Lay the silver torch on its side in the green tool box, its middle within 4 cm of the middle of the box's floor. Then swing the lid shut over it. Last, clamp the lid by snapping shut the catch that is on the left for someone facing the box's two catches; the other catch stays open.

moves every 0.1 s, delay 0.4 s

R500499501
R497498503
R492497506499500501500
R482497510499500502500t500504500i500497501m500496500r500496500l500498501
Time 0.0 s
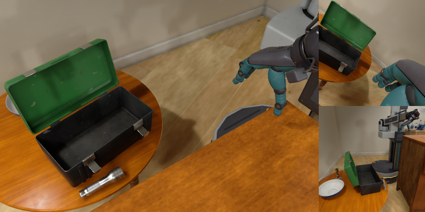C545 R552602365501600501446500584093t515490622i521603619m504605623r487605619l472601598e582555366

R472496515499499503500t500507500i500494502m500493500r500493500l500495503
R463496519498499503500t500510500i500491503m500490500r500490500l500493504
R456497523498499504500t500511500i500490503m500489500r500489500l500494503
R453501523498499505500t500511500i500489502m500489500r500489500l501493503
R452505523498499506500t500512500i500489501m500489500r500489500l501492503
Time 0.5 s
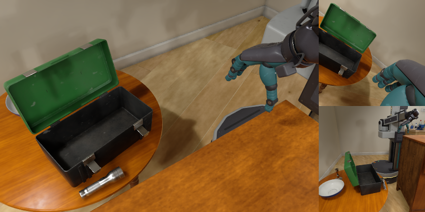C545 R547601367499600500446500584093t515492622i521602619m504603623r487603620l472600599e579555367

R451509522498499507500t500510500i500489501m500488500r500489500l501491503
R451512520498499508500t500507500m500495500r500496500l500491503
R452517516497499509500t500505500i500495500m500495500r500496500l500498501
R454521512497499510500t500498500m500499500r500497500l500498501
R454524509496498512500t501509498i500492499m500495499l500498501
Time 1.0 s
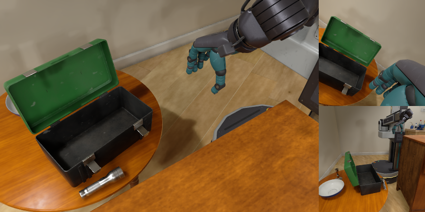C545 R522602379492600496444499583063t515508622i521586623m504587623r488587620l472589604e563555378

R454526507496498513500t500497500i500501500m500498500
R456529505496498513500t500501500i500501500m500499500
R456531503495497513500t500502500i499500500m500499500
R458532502495497513500t500501500i500501500m500501500
R459534502495498513500
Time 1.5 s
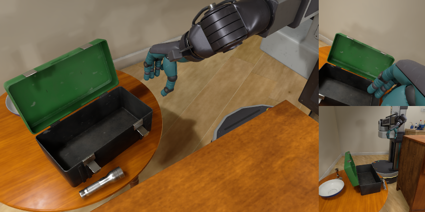C545 R496613385476596490443494582047t515516622i521577623m504580623r488580620l472583606e548566386

R462537502496498512500m500501500
R466539501496498511500
R473539501496498509500
R481538501497499507500
R489530501
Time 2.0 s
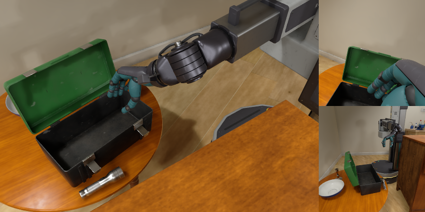C545 R472631387456588482441487580048t515516622i521579623m504580623r488580620l472582606e535586390

R495521501499500502500
R499512501
hold
hold
R500499501
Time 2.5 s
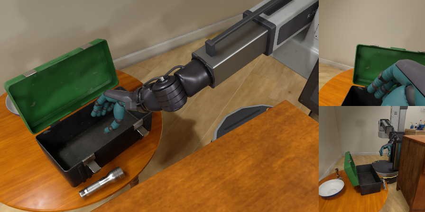C545 R461648387446581478442483579049t515516622i521579623m504580623r488580620l472582606e527607392

hold
hold
R500498502
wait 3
R500501501
R500504501e499506500
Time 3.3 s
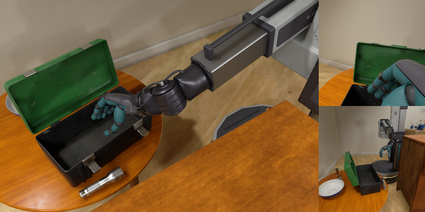C545 R461651387445581477442483579049t515516622i521579623m504580623r488580620l472582606e527610392

R500509501e500511499
R500514501e500516499
R500517501e500519499
R501522501e500523499
R501524501e500525499
R500524501e499525499
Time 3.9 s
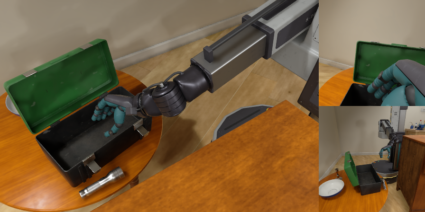C545 R460653387445581477442483579049t515516622i521579623m504580623r488580620l472582606e527612392

R500522501e499524499
R500523501e499524499
R500522501e500524499
R500521501e499522499
R500520501e500522499
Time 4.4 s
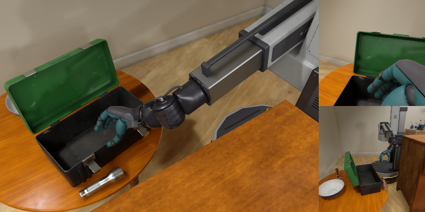C545 R460665387445581477442483579049t515516622i521579623m504580623r488580620l472582606e527624392

R500520501e499521499
R501519501e500520499
R501518501e500520499
R500519501e500521499
R500519501e499521499
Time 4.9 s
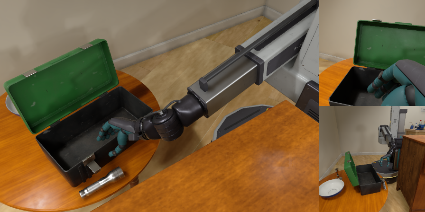C545 R460678387445581477442483579049t515516622i521579623m504580623r488580620l472582606e527636392

R500521501e499522499
R500523501e499524499
R500521501e500523499
R500521501e500523499
R500522501e499523499
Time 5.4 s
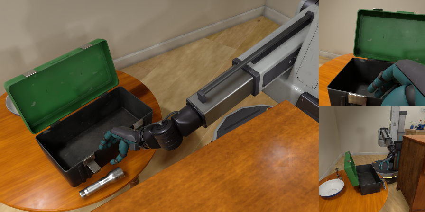C545 R460689387445581477442483579049t515516622i521579623m504580623r488580620l472582606e527647392

R500523501e500525500
R500520501e499521499
R501518501e500520499
R501515501e500518499
R500511500
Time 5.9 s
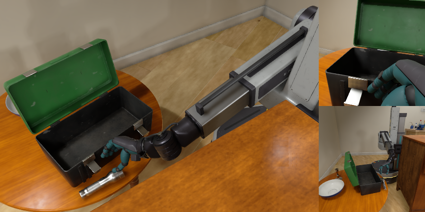C545 R460701387445581477442483579049t515516622i521579623m504580623r488580620l472582606e527660392

R500506500e499507498
hold
R500500501
hold
hold
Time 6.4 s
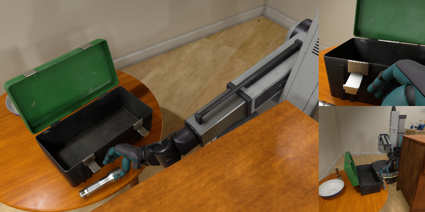C545 R461710387445581477442483579049t515516622i521579623m504580623r488580620l472582606e527669392

R498503500
R496506499t500498500i500502500m500502500r500502500l500502500
R494510498i500503500r500503500
R492514497500501500500t500498500m500502500
R489518496i500501500
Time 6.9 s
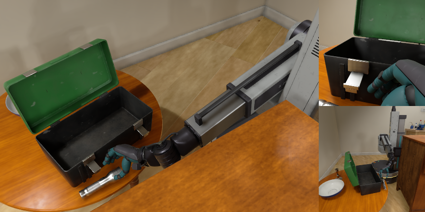C545 R461711387445581477442483579049t515516622i521579623m504580623r488580620l472582606e527670392

R488520495t500499500l500501500
R489518496
R490516496
R492512497500501500500
R494509497
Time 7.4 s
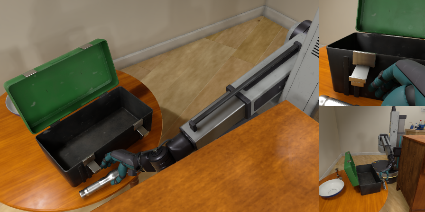C545 R457716386445581478442483580053t515514622i521582623m504582623r488583620l472583606e523676390

R496506498500500500500
R498503499
hold
Rt500501500i500498500m500498500r500499500l500498500
Rt500505500i500494500m500495500r500495500l500495501
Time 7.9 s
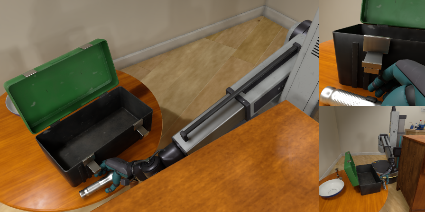C545 R451726383445581479443483580054t515513622i521582623m504582623r488583620l472584606e517683387

Rl500497501
Ri500495500m500495500r500495500l501500500
Ri500495500m500495500r500494500l500499500
Ri500495500m500495500r500494500l500502499
Rt500501500i500495500m500495500r500494500
Rt500502500i500495500m500495500r500494500l500503499
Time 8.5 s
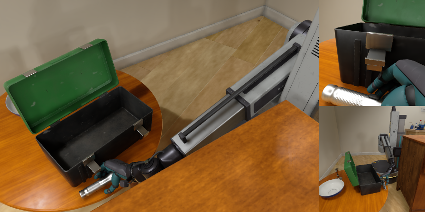C545 R451727383445581478443482580046t515516622i521577623m504578623r488579620l472580607e517684387

Rt500504500i500495500m500495500r500493499l500502500
Rt500505500i500495500m500495500r500493499
Rt500505500i500495500m500495500r500493499l500507498
Rt499505500i500501500m500495500l500506498
Rt499505500i500501500m500495500r499495500
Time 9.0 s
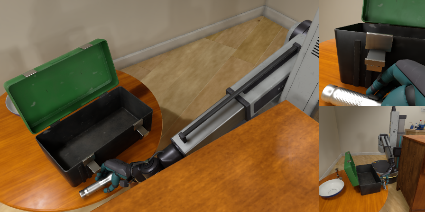C545 R451726383445581479443482580037t515519622i521570623m504571623r488574620l472583606e517684387

Rt500505500m500495500r499495500
Rt501506498i500494499m500499499r499493500l500502499
Rt502518494i499487498m500496498r500490499l500503499
Rt503529488i499481495m500492496
R500502500t503531487i499481495m501490496l500502499
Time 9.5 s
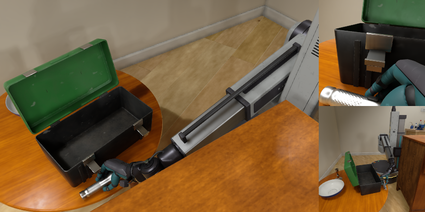C545 R451726383445581479443482580026t515525622i521568623m504564623r488569620l472589604e517684387

Rt504531487i499480494m501488495l500499500
Rt504530487r500491497
Ri499480494
Rl500503499
Rr500494498l500504498
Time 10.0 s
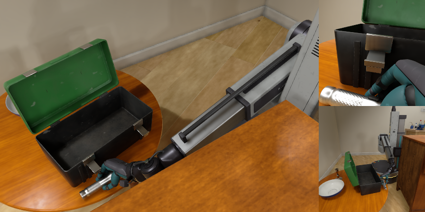C545 R451726383445581479443481580022t515528621i521565623m504564623r488566621l472593603e517684387

hold
Rr500495499l501500500
hold
hold
R504500500l500499501
R508497501
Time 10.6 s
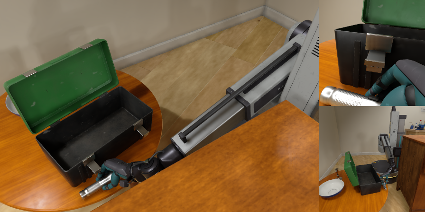C545 R451726383445581479443481580022t515528622i520565623m504563623r488565620l472595602e517684387

R515490502
R520482502t503527489i500481495m501490496l500499501
R523472502t503529488i500480495m501490496
R522463502499499499500t503531487i500479494m500489496l500498501
R517455503
R509450505499498499500t502531486i499480494
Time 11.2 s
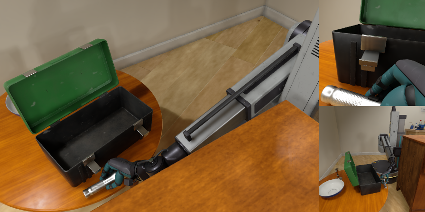C545 R456724383445581479443482580022t516528622i520565623m504563623r488562619l472593603e520682387

R499450510499497498500
R492454518499495497500l500498501
R485462528499493497500
R480472537498491497500
R478482545498490496500
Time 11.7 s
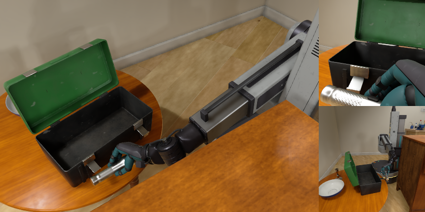C545 R464702385447581476441484579021t516527622i522565623m503562623r488561619l472591603e530664390

R477491550497490496500l500498501
R477497553497490497500
R478501553497491498500
R479508550497491498500
R481517545497492498500l500498501
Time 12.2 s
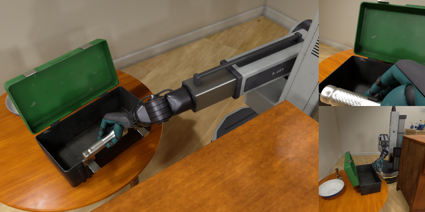C545 R456687400456584468430491571021t516527622i522565623m503562623r488562619l472589604e523647410

R485529536498494499500
R488538527498495500500
R492544516498496500500
R496546509499498500500t502531486m502489495l500498500
R499544505500499500500
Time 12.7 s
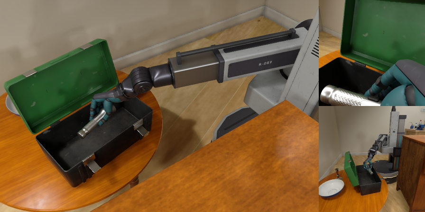C545 R444692428468583455418499557021t516527622i522565623m503562623r488562619l472587605e511648440

R499538504500499500500
R500528502500499500500l500504499
R500520502
R501512502l500505499
R500507501500500500500
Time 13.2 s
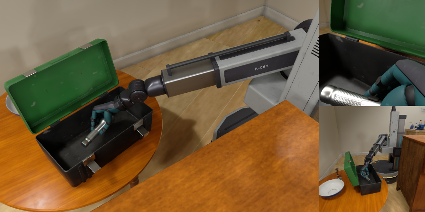C545 R442716434470582451415500552021t516527622i522565623m505562623r488562619l472584605e506668449

hold
hold
Rr499499500l500498500
hold
Rt501524491i499485496m500492496l500499500
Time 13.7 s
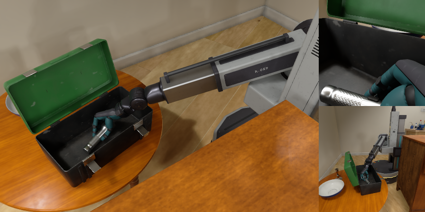C545 R441724434470582451414499551021t516527622i522564623m505562623r488561619l472589604e506677450

R501501501t500509498i500495499m500497499r500499500l500501500
Rt500499500i500501500m500501500r501500500l500502500
Rr500501500l500502500
Rt500500499i500501500m500501500l500502499
R500500500t500500499i500501500m500501500r500502500l500502499
Rt500498500i500503500m500503500r500505500l500503499
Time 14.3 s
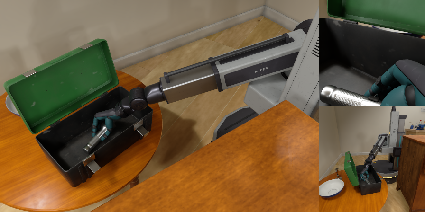C545 R441724434470582451414499551022t516527622i522565623m504563623r488561619l472588604e506677450

Rt500495500i500507500m500509499r500509500l500505498
Rt500493500i500508500m500511499r499516500l500506497
Rt500495500i499506500m500508500r498515500
Rt500499500m500503500r498513500l500502499
Rt500502500l500499500
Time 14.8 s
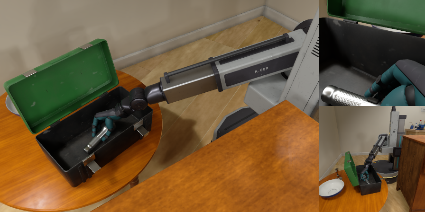C545 R442724434470582451414499551027t515524622i522567623m504565623r489562619l472591604e506677450

Rr499505501l500498501
R500496500l500498501
R501491499t500499500i500502500m500502500r499503501
R503482498t500495500i500506500m500505500r500502500l500503499
R504474498t500491500i500509500m500509500r501503500l500506497
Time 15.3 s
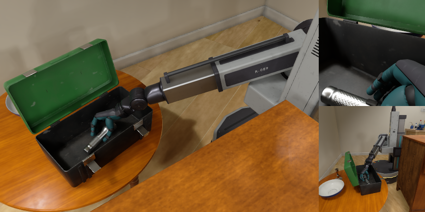C545 R442724434470582451414500551042t515518622i521575623m504576623r488579618l472597601e506677450

R503464498t500489500i500511500m500510500r501505500l500507497
R503458498t500488500i500511499m500511500r501508500
R501453499t500488500i500511498m500511500r500509500
R499449502500501501500t500488500i500510498m500512500r500511500
R495449505t500492500r500507500
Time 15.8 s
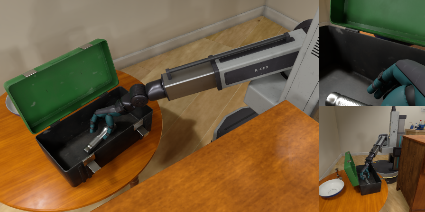C545 R442717433470582451414500551049t515516622i521580623m504580623r487584619l472597601e507671449

R492449507r500505500
R490449509
R488450511500501501500i500501500r500501500
R486450513500502501500
R485451513
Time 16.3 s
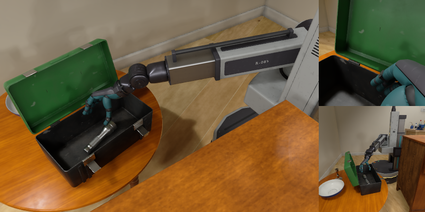C545 R442692433469582451415499552083t515498622i521596621m504597623r488597619l472602598e508650449

R485451514499502501500
R484452515499502501500
R482454517500502501500
R479458519
R476467523500501501500
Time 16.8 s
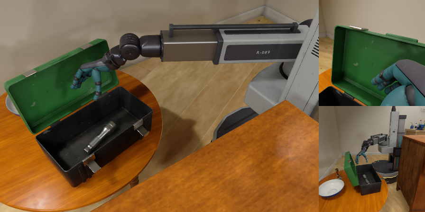C545 R435665439468582452416498554086t515497622i521597621m504598623r488599619l472602598e502627453

R473477527
R471490529499501500500
R472503529
R476511525499501500500l500499500
R482514520l500499501
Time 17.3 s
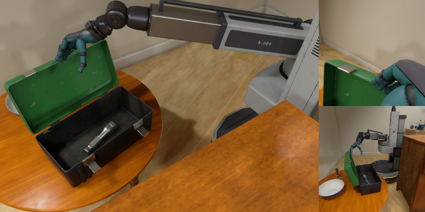C545 R425643449466581453417498556086t515497622i521597621m504598623r488599619l472602598e492608460

R488512514l500498501
R492508509499500500500l500498501
R497504504l500498501
Rl500498501
R501499501l500497502
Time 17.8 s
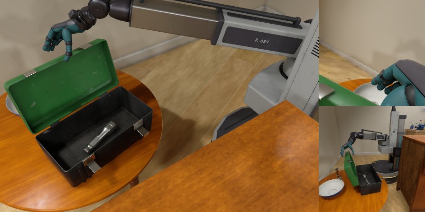C545 R411644462466581452418499557086t515497622i521597621m504598623r488599619l472601599e478609472

R500499501
Rl500499501
R499504499499500500500
R499509497498499500500
R499515495498498500500
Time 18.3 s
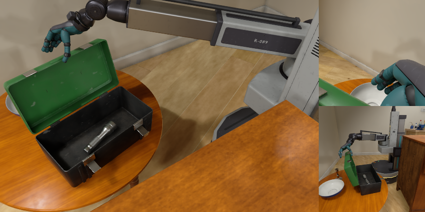C545 R409646464466581452418500557086t515497622i521597621m504598623r488599619l472598600e476611474

R500518494
R503514493500499502500
R507506491501500504500
R512498487504500506500
R518493483506500509500
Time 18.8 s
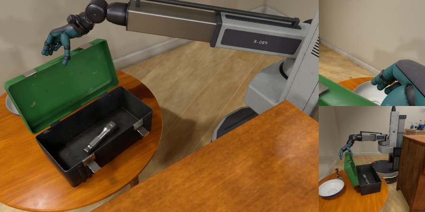C545 R409649463467580450417500556086t515497622i521597621m504598623r488599619l472597601e475614474

R523490480507500511500
R526491476508500512500m500497500
R527494474509499512500
R528497473509499512500
R528500473509499511500m500496500
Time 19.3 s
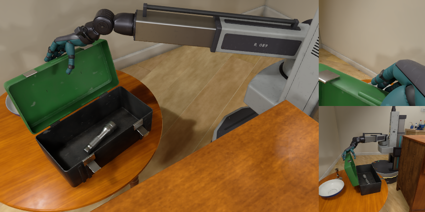C545 R413653457460579454417490555087t515497622i521597621m504600623r488599619l472597601e483619467

R528504473510499511500
R526509474510498510500
R525512474510498509500m500498501
R525515474511498509500
R523518476511498509500m500501500
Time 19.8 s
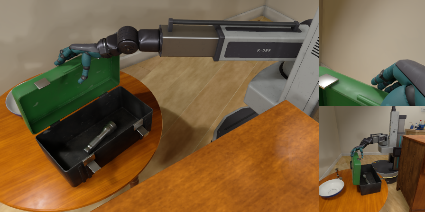C545 R427650443443575467422463550087t515497622i521597621m504599623r488599619l472597601e503625451

R522522477511497508500
R520525478512497508500m500502500
R518527480512497508500m500501500
R516527481512497507500
R514527484512497506500t499502500
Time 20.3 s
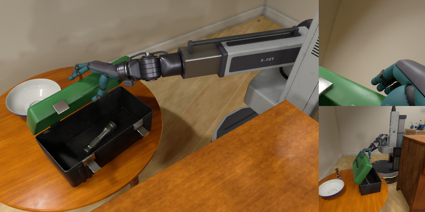C545 R440657429431570480429441538085t515497622i521597621m504596623r488599619l472597601e519638437

R512526486511497505500
R510524488510498504500
R508523490509498504500
R506520492508498503500
R505518494507498502500
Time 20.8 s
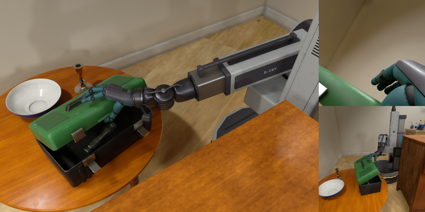C545 R449671418423563491436425518087t516496622i521597621m504598623r488599619l472597601e529655429

R503512496505499501500
R502507498503500500500
R501503500502500500500
Rt500502500
hold
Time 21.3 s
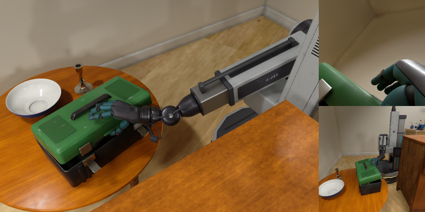C545 R453682412419559498441419504086t515497622i521597621m504598623r488599619l472597601e533668424

hold
R502499500t499502500
R503500498
R503502498t499502500
R503504498
R503504498
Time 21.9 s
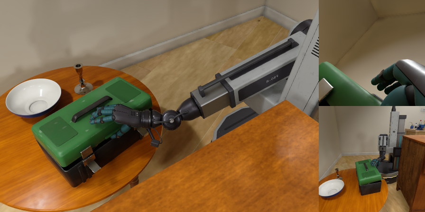C545 R454685411419558500442419500086t515497622i521597621m504598623r488599619l472597601e533670424

R502503499
R501502501
R500502501
R500503501
R501503500
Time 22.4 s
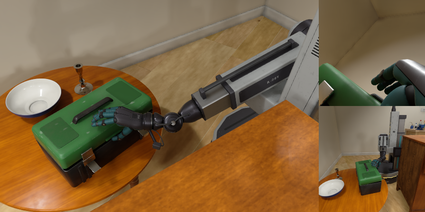C545 R455687410419558500442419500086t515497622i521597621m504598623r488599619l472597601e534672422

R501503500
R501503499
R502502494501500500500
R503501487503500501500t500502500
R503502481508500503500t501500500
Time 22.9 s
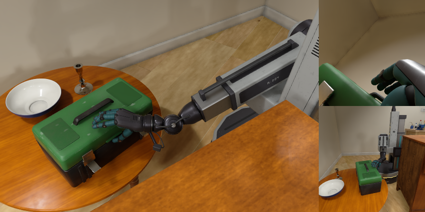C545 R455689410419558500442419500086t515497622i521597621m504598623r488599619l472597601e534673422

R501503476512501504500t501499500
R499505475514502504500
R498508474516502505500t500499500
R495513476517501505500
R493518478516501504500
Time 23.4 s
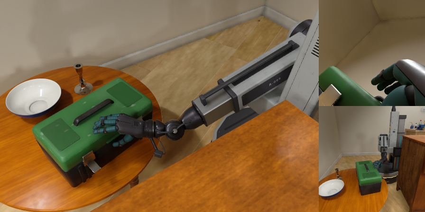C545 R456691404417556504444418495084t515499622i521597621m504598623r488599619l472597601e535676417

R490521481516501504500
R488521485515502504500
R490518490511501502500
R493513493508500501500
hold
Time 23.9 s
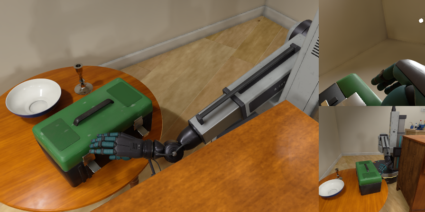C545 R454697391414546522449418472085t515497622i521597621m504598623r488599619l472597601e531684403

R499501500501500500500
hold
hold
R496500498
R492500494
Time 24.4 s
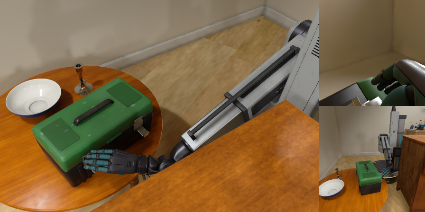C545 R449705386413537531452423457085t515497622i521597621m504598623r488599619l472597601e526694397

R488499490
R486496488
R488490490
R493484493
R498480496
R500478499
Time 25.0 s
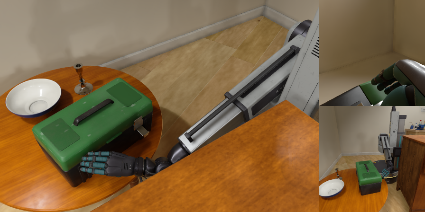C545 R446705384413537532452423457085t515497622i521597621m504598623r488599619l472597601e523694395

R499478502
R498480504
R496482505
R495485507
R494489507
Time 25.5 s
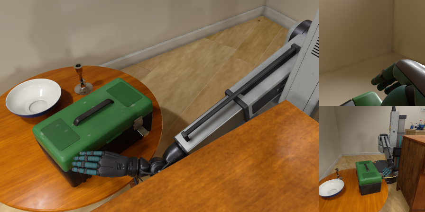C545 R443697380413537532452423457086t515497622i521597621m504598623r488599619l472597601e520687392

R494492507t499500500
R495495506
R496498505
hold
hold
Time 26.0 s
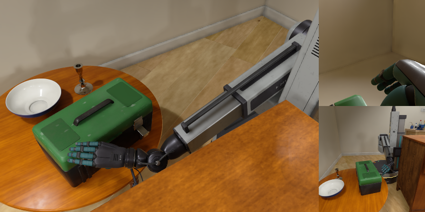C545 R440689383413538531452423457086t516497622i521597621m504598623r488599619l472597601e518680394

hold
R502498499t498496500i500503499m500504500r500503500l500503499
R505494496500500500500t498492500i500506498m500507500r500506500l500505497
R512487492499500498500
R519481488498500495500t500496500
R524474485497500492500t501500500r500502500
